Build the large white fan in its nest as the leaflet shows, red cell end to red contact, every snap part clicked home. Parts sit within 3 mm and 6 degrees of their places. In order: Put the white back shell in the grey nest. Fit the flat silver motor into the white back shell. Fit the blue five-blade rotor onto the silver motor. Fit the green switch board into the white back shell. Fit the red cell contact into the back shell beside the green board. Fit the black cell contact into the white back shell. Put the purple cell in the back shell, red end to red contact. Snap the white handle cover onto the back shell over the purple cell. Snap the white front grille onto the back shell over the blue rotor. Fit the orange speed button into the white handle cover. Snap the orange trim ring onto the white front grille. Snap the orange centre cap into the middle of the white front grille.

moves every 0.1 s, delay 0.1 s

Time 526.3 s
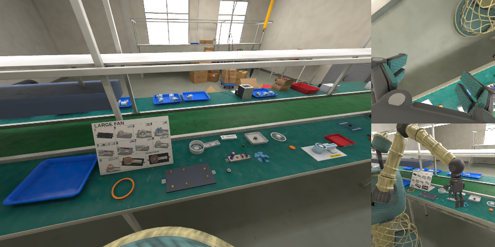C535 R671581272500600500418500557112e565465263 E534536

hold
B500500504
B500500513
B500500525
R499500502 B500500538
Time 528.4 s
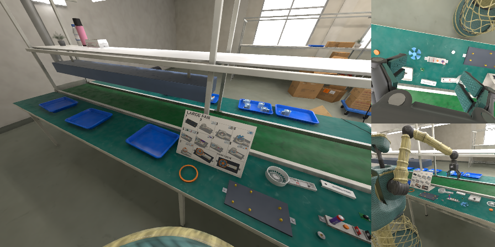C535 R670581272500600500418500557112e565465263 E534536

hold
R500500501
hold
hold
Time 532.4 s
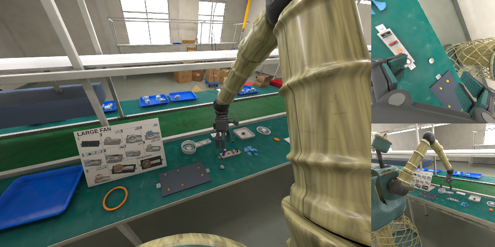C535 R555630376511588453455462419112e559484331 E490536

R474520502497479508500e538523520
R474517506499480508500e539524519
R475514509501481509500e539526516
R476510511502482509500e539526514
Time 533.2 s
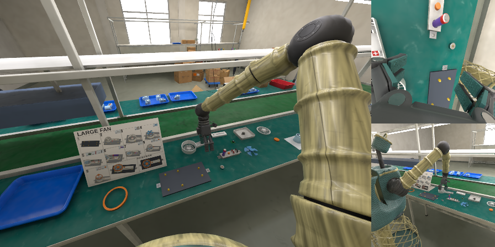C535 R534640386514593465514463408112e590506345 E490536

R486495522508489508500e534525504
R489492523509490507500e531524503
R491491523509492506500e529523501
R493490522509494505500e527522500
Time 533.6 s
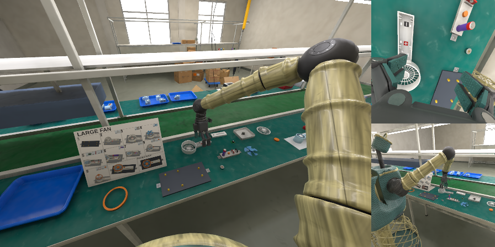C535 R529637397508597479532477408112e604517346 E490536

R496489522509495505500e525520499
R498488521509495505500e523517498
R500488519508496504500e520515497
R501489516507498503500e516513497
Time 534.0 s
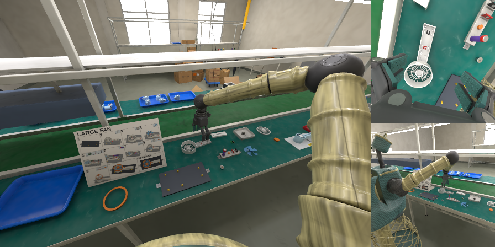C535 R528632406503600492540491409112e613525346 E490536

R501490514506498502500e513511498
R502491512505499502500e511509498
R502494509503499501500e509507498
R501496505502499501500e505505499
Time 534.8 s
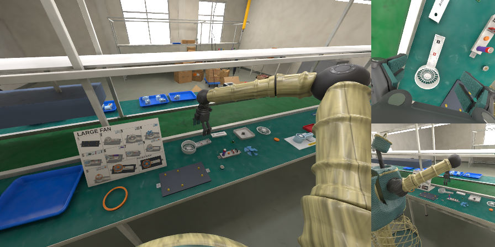C535 R529628412500600500542500409112e619530345 E490536

R500500500
R500504500500500500463
R499514499
R498526499
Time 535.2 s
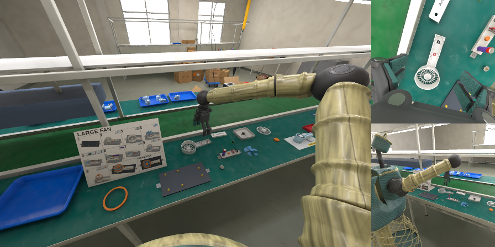C535 R529631412500600500542500409092e619531345 E490536

R499537499e495515509
R499538500500501500500e496518510
R500531500
R499519499
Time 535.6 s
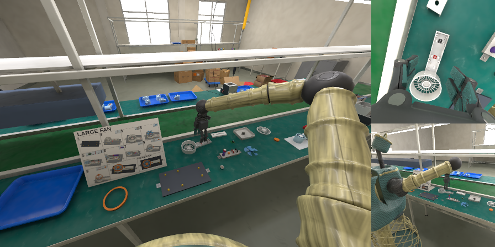C535 R529647412500600500541500409075e616537349 E490536

R499510499
hold
R500500500
R500500499
hold
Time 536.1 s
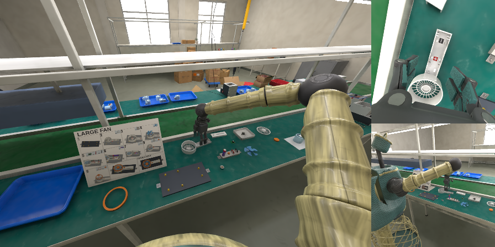C535 R528649412500600500541500409075e616538350 E490536

hold
hold
hold
R500510500500500500485
R501520500
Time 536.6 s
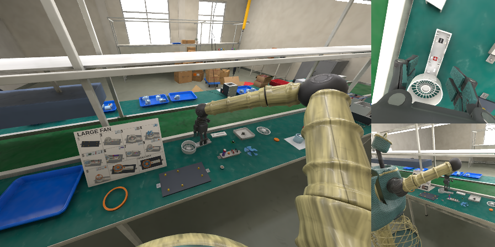C535 R529652412500600500541500409064e616538350 E490536

R501523499e498512505
R500520499e499511504
R500512499
hold
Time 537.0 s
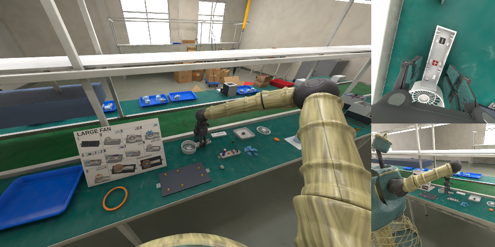C535 R529659411500600500541500409060e615542352 E490536

R499501500
R499500500500500500471
hold
hold
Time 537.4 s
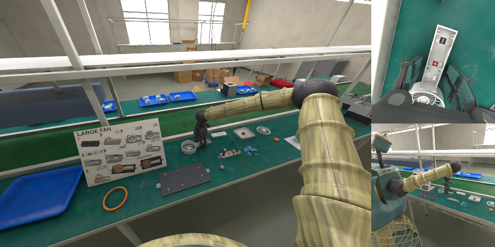C535 R529659411500600500541500409048e614542352 E490536

hold
hold
hold
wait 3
R500489499
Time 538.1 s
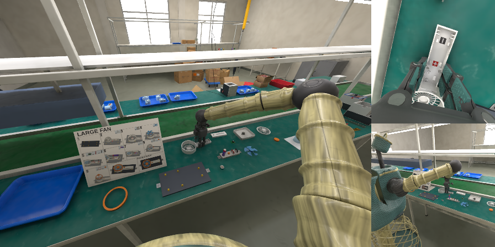C535 R529659411500600500541500409037e614542352 E490536

R500477499
R498465495e507485491
R496459489500501500500e508483489
R491469475500502500500e507482489
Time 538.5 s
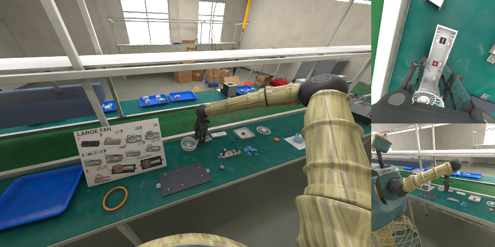C535 R528646409500600500541500409037e617536348 E490536

R486483460499502500500e504484491
R483493453499502500500e501487493
R483497452499502500500e499489495
R483500451499502500500e497490497
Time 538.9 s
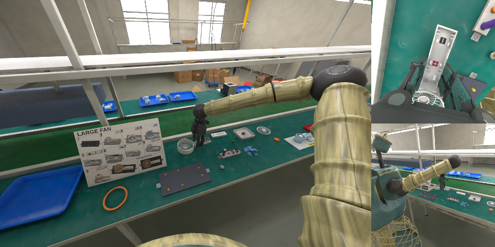C535 R521641390500600500538500407037e618529345 E490536

R483500452500502500500e495490498
R483501451499503500500e492492500
R483500452499503500500e491491501
R483500452e488490502
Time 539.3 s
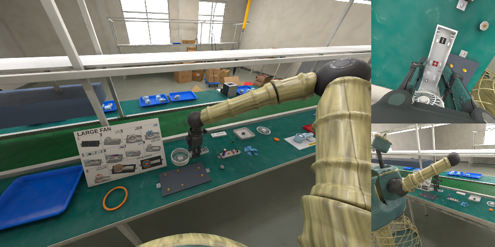C535 R514641369500600500534500406037e615525344 E490536

R483502452499502500500e485491503
R485512458e483497507
R488521467499501500500e481504512
R493524482e486509512
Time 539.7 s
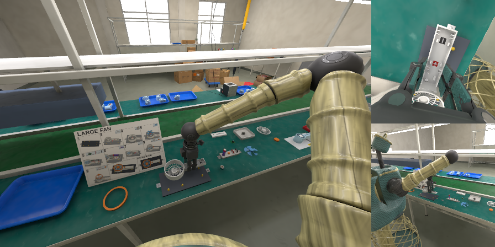C535 R508646351501600500532500405037e608523348 E490536

R497522494500501501500e492511509
R500513498
hold
hold
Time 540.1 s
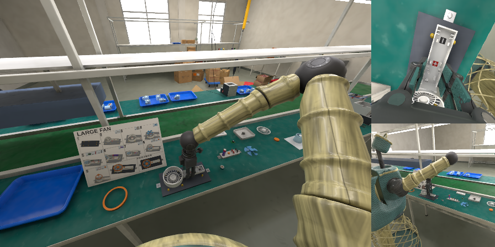C535 R507652349500600500531500405037e605526350 E490536

hold
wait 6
R499500500
R499501500
R500503499501500499500
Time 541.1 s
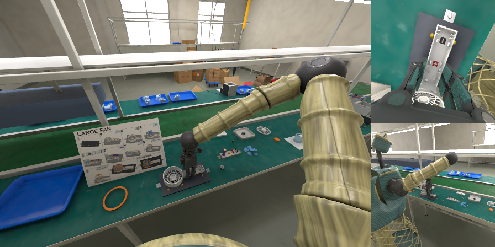C535 R507652349500600500531500405037e605526350 E490536

R500504499501500498500
R499505499501500498500
R499505499
R500505499
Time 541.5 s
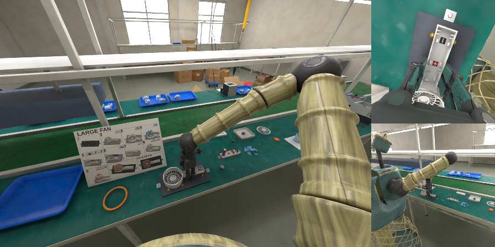C535 R507654349502600501531501405037e602525351 E490536

R501506500
R500506500
R499506500
R500505500
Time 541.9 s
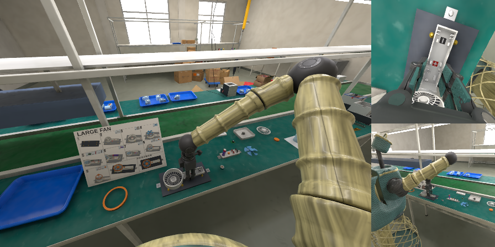C535 R507656349502600501531501405037e602527352 E490536

R500499500
hold
hold
hold
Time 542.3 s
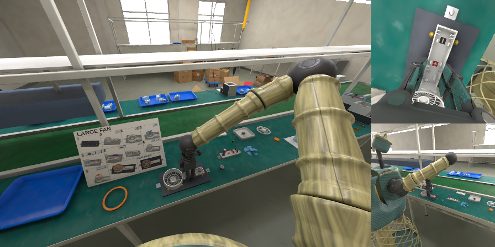C535 R507656349502600501531501405037e601526352 E490536

hold
hold
R500500500500500500515
hold
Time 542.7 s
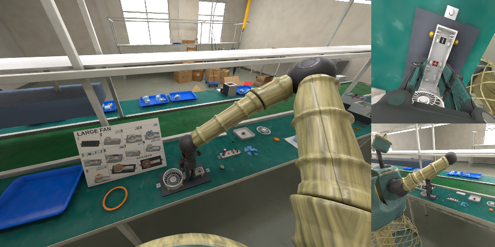C535 R507656349502600501531501405038e601526352 E490536

hold
hold
hold
hold
R500488500
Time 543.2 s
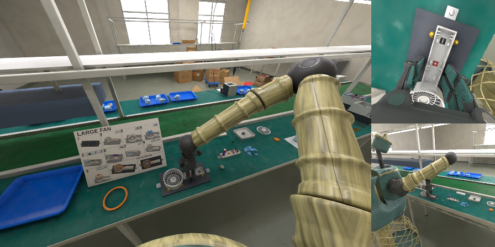C535 R507656349502600501531501405052e601526352 E490536

R500476500500500500497
R503464500e516482484
R509459502e526483479
R524466507e538490474
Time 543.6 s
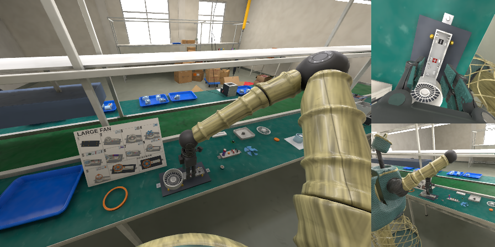C535 R508644349502600501531501405049e609519345 E490536

R540480511e549500471
R548491513e554509470
R550497514499500500500e553514470
R551500514499500500500e551516468
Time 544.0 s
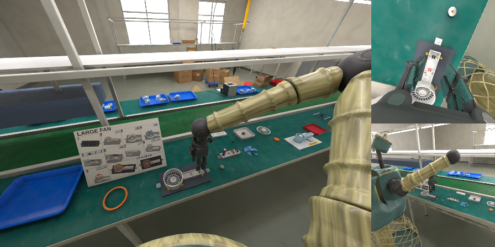C535 R525636354501600501531501405049e631522332 E490536

R550500514e547518467
R551501513e545521466
R549504513e540523468
R540517511500500500500
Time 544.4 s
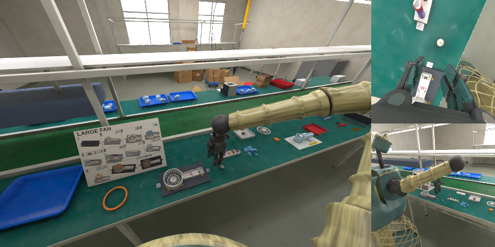C535 R547636359500600500531500405049e651532317 E490536

R529529509
R515530505
R505523502
R500513500
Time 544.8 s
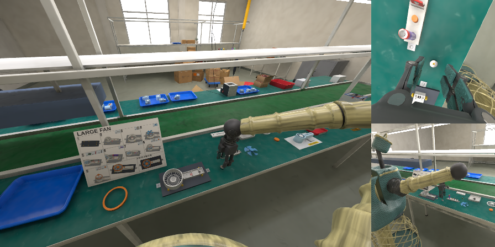C535 R558647362499600500531500405049e655538315 E490536

hold
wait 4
R499499500
hold
hold
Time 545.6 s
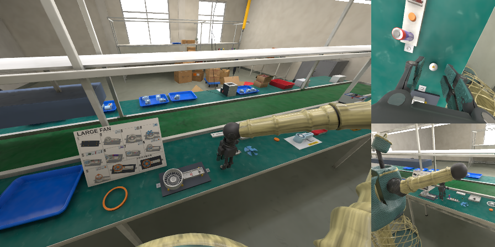C535 R558649363500600500531500405049e654538316 E490536

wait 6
R499507498500500500489
R498515498e498507507
R498517498
R499515499
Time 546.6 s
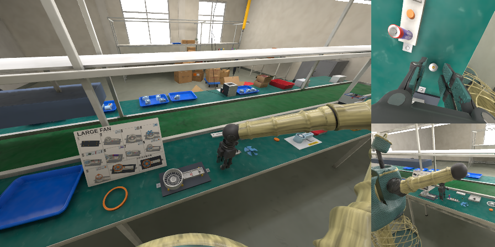C535 R557654362500600500531500405038e654540319 E490536

R500509499
R500503500
hold
R499500500500500500474
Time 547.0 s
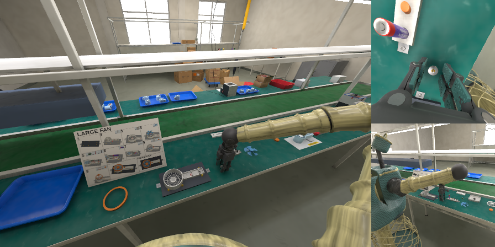C535 R557657362500600500531500405038e653541320 E490536

hold
hold
hold
hold
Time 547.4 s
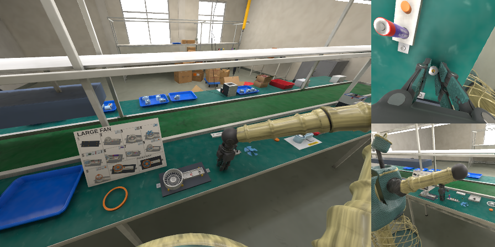C535 R557657362500600500531500405021e653541320 E490536

hold
R500488499
R500475499
R498462499e506490486
R493456498e503488488
